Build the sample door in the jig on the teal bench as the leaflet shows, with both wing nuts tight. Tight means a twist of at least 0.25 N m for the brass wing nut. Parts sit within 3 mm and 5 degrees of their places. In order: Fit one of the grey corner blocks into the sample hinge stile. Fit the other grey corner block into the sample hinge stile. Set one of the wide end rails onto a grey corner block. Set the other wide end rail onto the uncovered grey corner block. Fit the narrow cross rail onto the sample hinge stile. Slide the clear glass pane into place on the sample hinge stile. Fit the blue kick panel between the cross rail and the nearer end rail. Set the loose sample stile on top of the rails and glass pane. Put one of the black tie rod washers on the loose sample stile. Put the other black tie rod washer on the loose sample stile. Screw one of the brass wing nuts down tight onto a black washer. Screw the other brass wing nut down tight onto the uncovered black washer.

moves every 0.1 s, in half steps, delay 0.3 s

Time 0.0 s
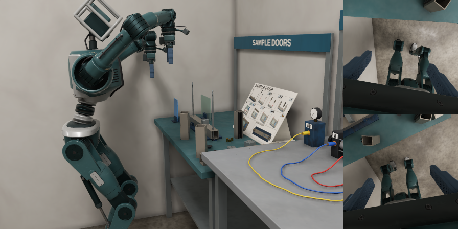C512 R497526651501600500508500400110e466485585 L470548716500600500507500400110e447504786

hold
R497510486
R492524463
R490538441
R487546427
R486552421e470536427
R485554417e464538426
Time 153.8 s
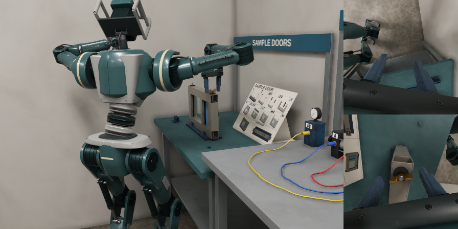C512 R552569682500600500417500444070e576517611 L418554732499600500525500597054e347513715

hold
hold
hold
R500500500500514500500
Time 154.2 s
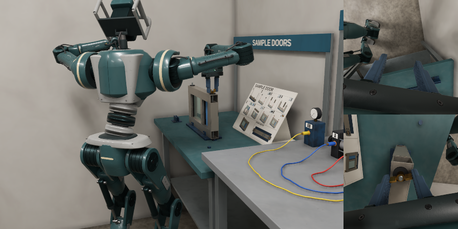C512 R552569682500600500417500444042e576517611 L418554732499600500525500597054e347513715

R500500502500538500500
R500500502500560500500
R500500502500572500500
R502500502500578500500e499492496
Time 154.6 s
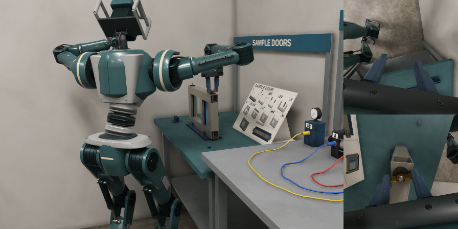C512 R552569682500600500416500446041e576517611 L418554732499600500525500597054e347513715

R502500502500582500500
R502500502500578500500
R502500502500572500500
R502500502500564500500
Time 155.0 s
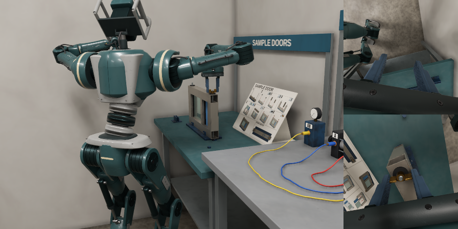C512 R552569682500600500400500492041e576516611 L418554732499600500525500597054e347513715

R502500502500556500500
R502500500500546500500
R502500500500540500500
R502500500500530500500
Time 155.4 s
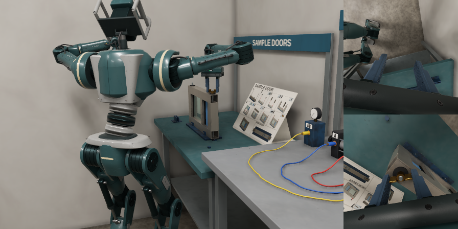C512 R552569682500600500411500546041e575516611 L418554732499600500525500597054e347513715

hold
hold
hold
R502500500500502500523
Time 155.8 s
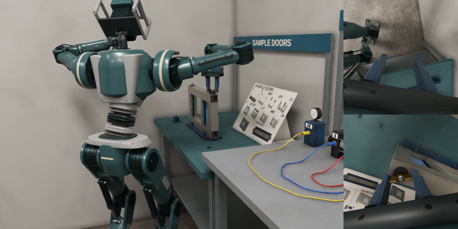C512 R552569682500600500424500565041e576516611 L418554732499600500525500597054e347513715

hold
R500500500
hold
hold
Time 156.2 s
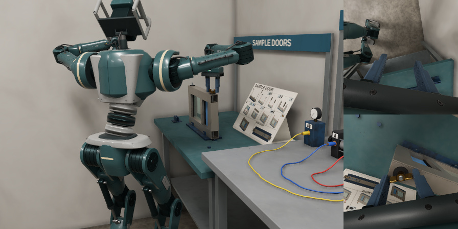C512 R552569682500600500425500566051e576516611 L418554732499600500525500597054e347513715

hold
R500490500
R498468500e496482501
R498450500500498500500
R500442500
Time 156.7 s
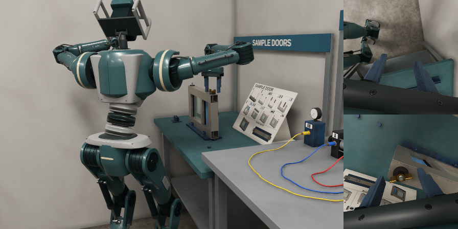C512 R552569682500600500425500566064e576516611 L418554732499600500525500597054e347513715

R500448500
R500458500
R500474500
R500488500
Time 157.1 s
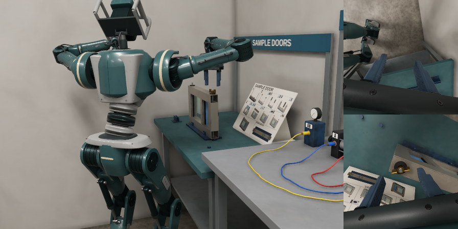C512 R552558682500600500425500566064e575513611 L418554732499600500525500597054e347513715

hold
hold
B500500499
B499499493
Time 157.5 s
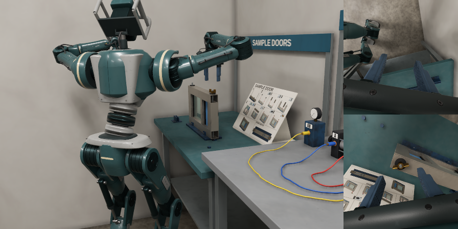C512 R552554682500600500425500566064e574511611 L418554732499600500525500597054e347513715

B498498482
B497496468
B497494455
B496493443
B495492435
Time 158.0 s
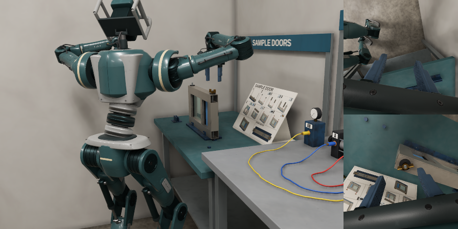C512 R554554678500600500427500568064e574511608 L422554732499600500529500596054e349513717

B493492428
B493491424
B493491422
B493491421
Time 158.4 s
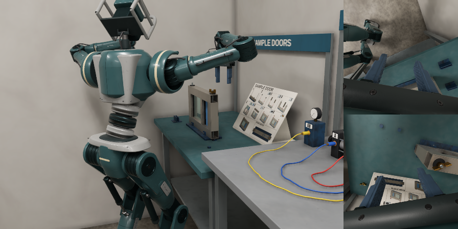C512 R562554658500600500438500578064e572511585 L440554731499600500542500591054e367513727

B494491425
B494492431
B495493440
B496494450
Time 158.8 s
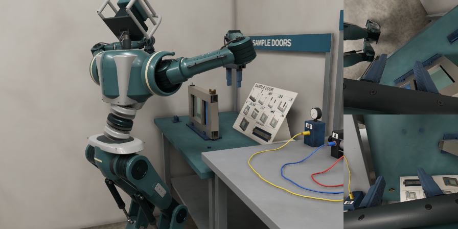C512 R570554626500600500457500590064e562511552 L467554724499600500561500579054e394513737

B497495461
B498497473
B499499488
B500499492
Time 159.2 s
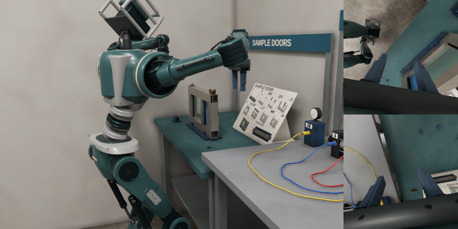C512 R570554598500600500475500597064e550511528 L488554714499600500576500565054e418513741

B500498486
B500496471
B500494458
B500492446
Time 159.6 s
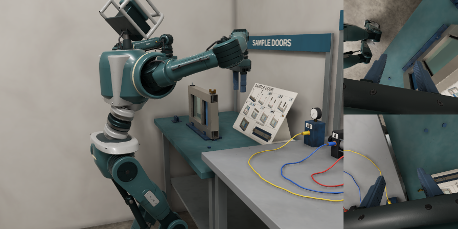C512 R569554592500600500479500598064e545511522 L492554711500600500578500562054e425513741

B500491437
B500490429
B500490424
B500489421
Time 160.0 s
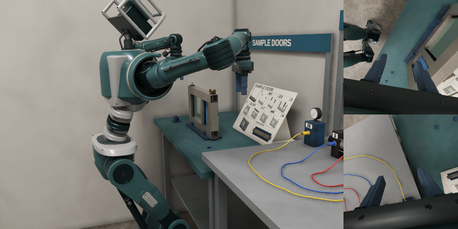C512 R567554573500600500492500600064e536511510 L506554702500600500586500551054e440513740

B500489420
B500489423
B500490428
B500491436
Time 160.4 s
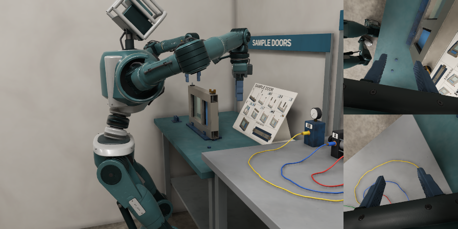C512 R558554543500600500514500599064e514511489 L528554682500600501595500531054e471513734

B500492443
B501494454
B501496467
B500497480
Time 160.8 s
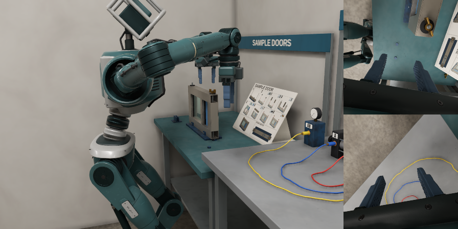C512 R544554518500600500534500594064e489511473 L542554660500600501599500511054e499513722

B500499491
B501499491
B502498480
B503496465
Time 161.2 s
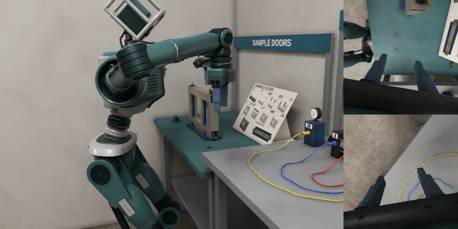C512 R537554508500600500542500591064e476511467 L548554650500600501600500502054e512513714

B504495453
B505493442
B506492433
B506492427
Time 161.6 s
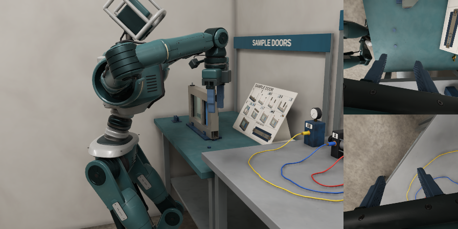C512 R531554501500600500549500587064e469511465 L552554642500600501600500495054e518513710

B507492423
B507491421
B507491423
B506491425
